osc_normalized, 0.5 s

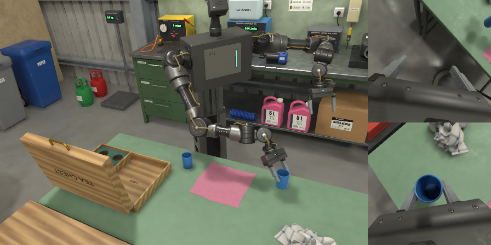R 672 22 123, 63 11 -77, 17 -99 0, 56. L 461 403 258, 41 -12 -90, -27 -96 1, 110. Base. Camera 1536 -683 1102, -82 25 -52, 34 93 -9

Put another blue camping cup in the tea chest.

[0.000, 0.001, 0.242, 0.000, 0.000, 0.000, 0.08, 0.000, 0.000, 0.000, 0.000, 0.000, 0.000, -1.00, 0.000, 0.000, 0.000]
